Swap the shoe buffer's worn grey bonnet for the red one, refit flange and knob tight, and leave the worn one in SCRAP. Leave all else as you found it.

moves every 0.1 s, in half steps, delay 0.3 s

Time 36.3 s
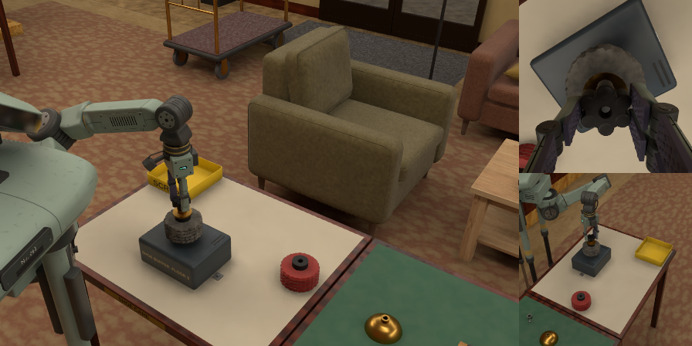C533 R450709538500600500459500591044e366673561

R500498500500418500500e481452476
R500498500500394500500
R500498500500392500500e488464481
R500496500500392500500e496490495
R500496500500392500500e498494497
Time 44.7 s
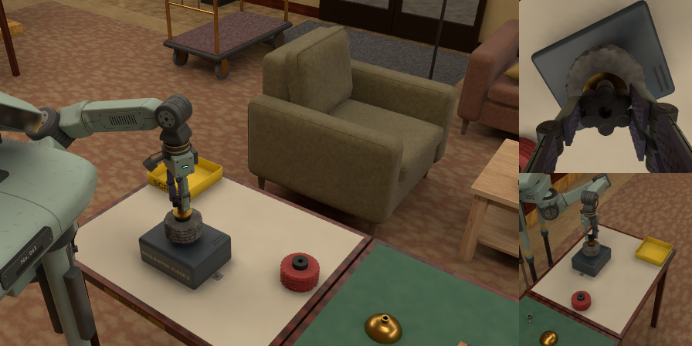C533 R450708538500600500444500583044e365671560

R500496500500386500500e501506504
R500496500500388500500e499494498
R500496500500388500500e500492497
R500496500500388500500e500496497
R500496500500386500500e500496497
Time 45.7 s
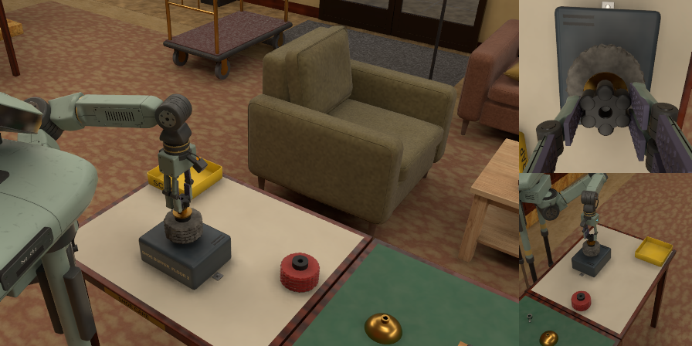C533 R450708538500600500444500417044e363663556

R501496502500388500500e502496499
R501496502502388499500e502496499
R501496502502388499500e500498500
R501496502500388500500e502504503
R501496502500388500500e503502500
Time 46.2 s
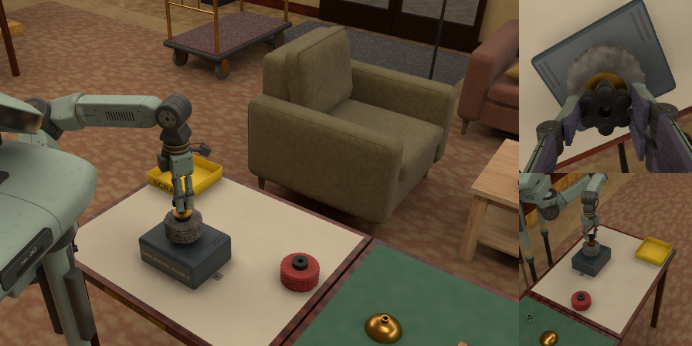C533 R450708538500600500553500415044e363663556

R501496502502388499500e502498499
R501496502502398499500e502506503
R500498503500440500500
R500500503500480500500e504508505
hold
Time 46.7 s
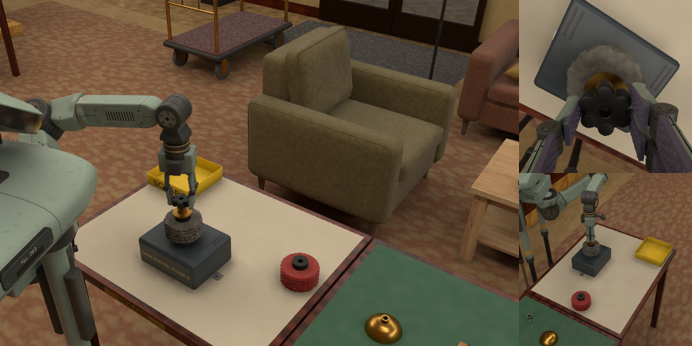C533 R450708538500600500600500501044e363663556

R500500500
hold
R500496500
R500478500
R501462502
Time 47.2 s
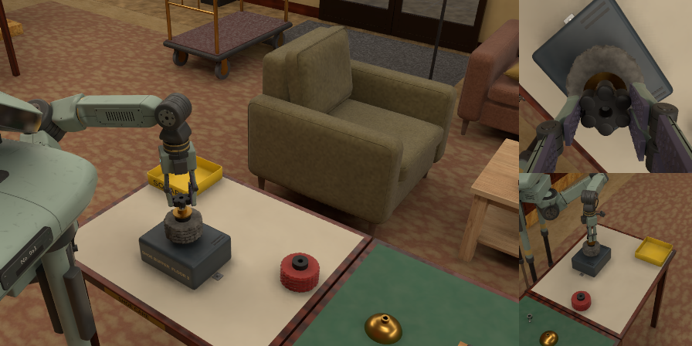C533 R450707538500600500596500528044e363665557

R507456505
R516462513
R532476528
R549494543
R563514555
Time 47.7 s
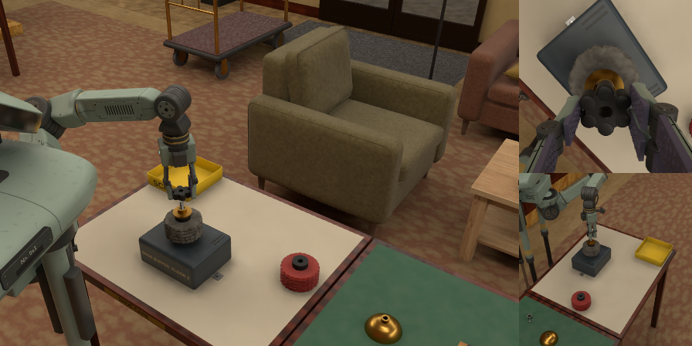C533 R450702538500600500596499528044e364662556

R571530561e562520517
R571546564
R567560559
R559572553
R553582545
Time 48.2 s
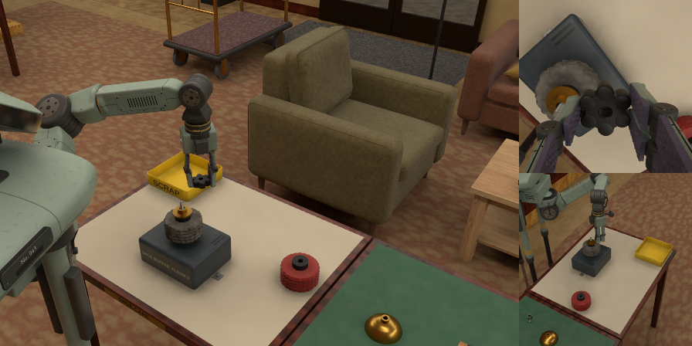C533 R464701550500600500596500528044e377662558

R543590538
R535596531
R526600523
R520598515
R510588510
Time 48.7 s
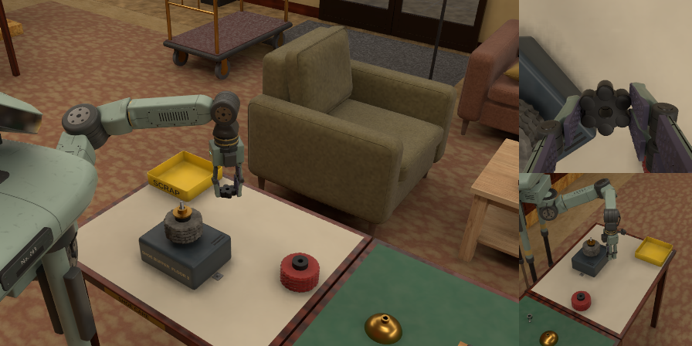C533 R478718562500600500596500528044e389672562

R505576503e503544510
R503558500
R500542500
R500520500500500500500
hold
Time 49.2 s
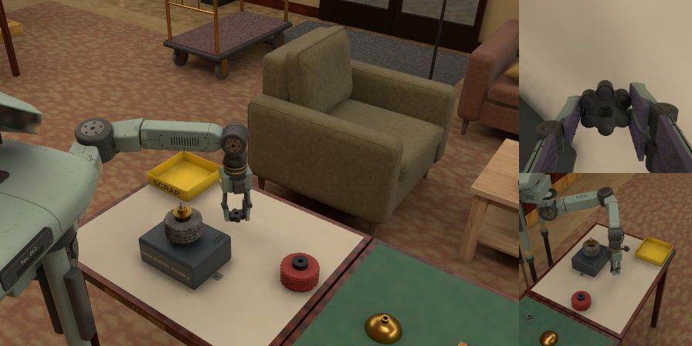C533 R483744567500600500596500528044e393683565

R500500500
hold
R500504500
R500516500
R500524500
R500524500
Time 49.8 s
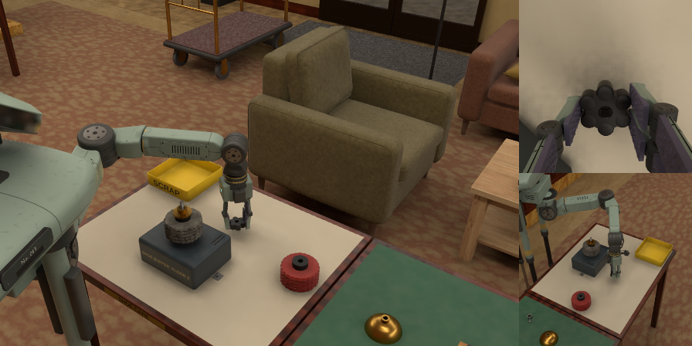C533 R483750567500600500596500528044e393687566

R500518500
hold
hold
R499502498500500500512
hold
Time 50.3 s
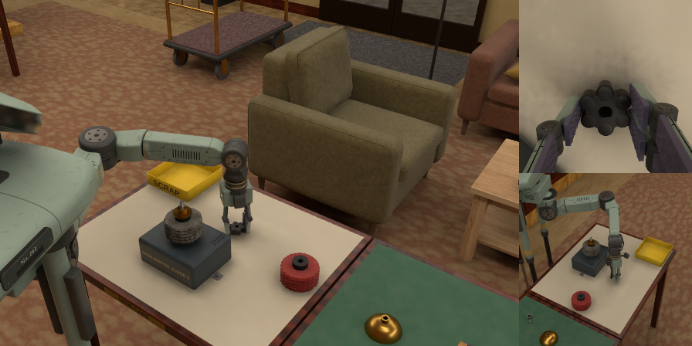C533 R483755567500600500596500528044e393689566

R500502500
hold
R500494500
R500476500
R500454500
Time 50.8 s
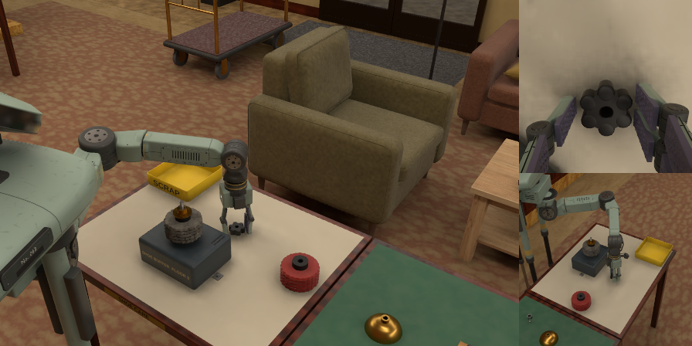C533 R483755567500600500596500528056e393689566

R499430498
R496410495
R490398490
R483396485
R474398480
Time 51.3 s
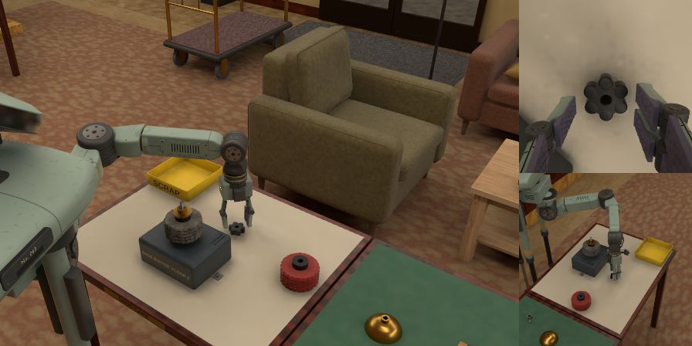C533 R483746567500600500596500528056e393685566

R465398472
R456408461e466458486
R447416452e459464487
R438430447
R430444440
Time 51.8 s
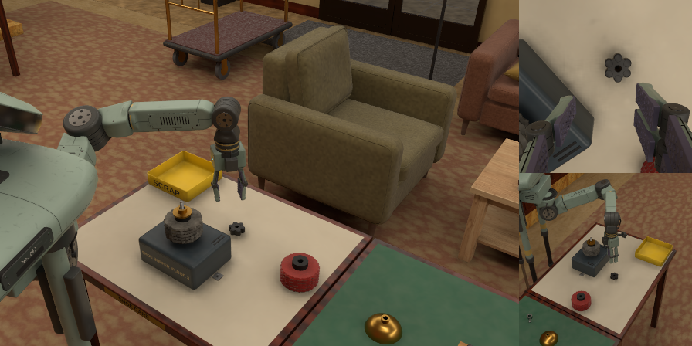C533 R478719562501600501596499528056e388671562

R426460436
R426478436
R437498445
R451516457
R470534475
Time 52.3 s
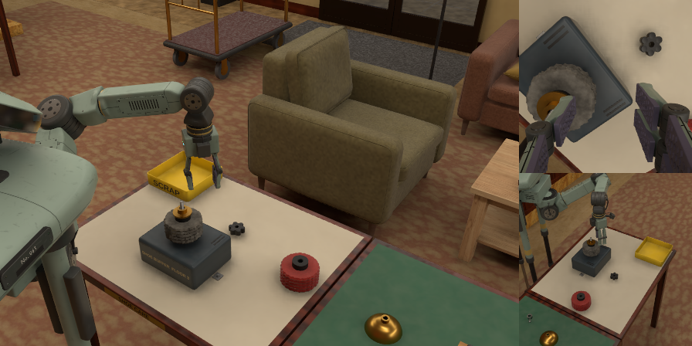C533 R463702549501600501596499528056e373662558

R486548488e486526508
R496548495
R499542498
R500530500
R500520500
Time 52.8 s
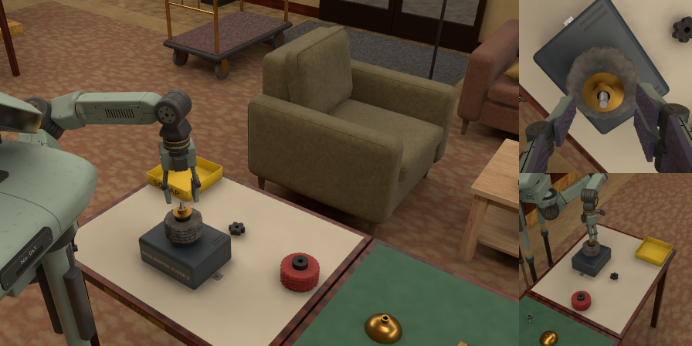C533 R450705538501600501596499528056e363664556

hold
hold
hold
R500500500500500500460
R500500500500500500460
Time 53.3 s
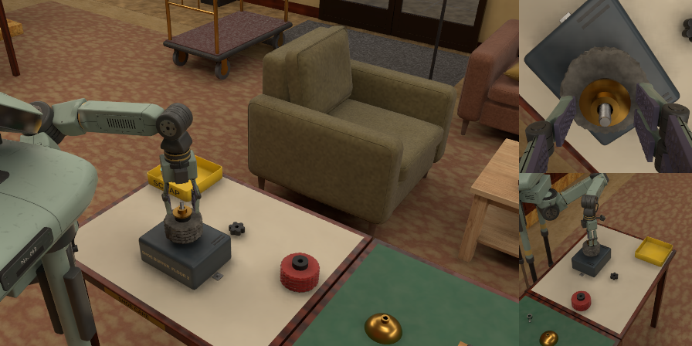C533 R450714538500600500596500528056e363667558

R500500500500500500460
R500500500500500500460
R500500500500500500460
R500500500500500500464
hold
hold
